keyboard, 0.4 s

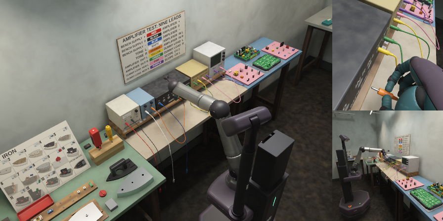R 9 1209 1513, -26 94 22, 77 6 64, 0, tips 18 35 106, 20 55 108, 7 45 63, -10 43 56, -22 42 51. Base. Camera 2113, -4 65 76, 100 6 0

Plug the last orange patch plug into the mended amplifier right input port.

> a2 w1 thumb 0 -1 0 index 0 1 0 ring 0 1 -1
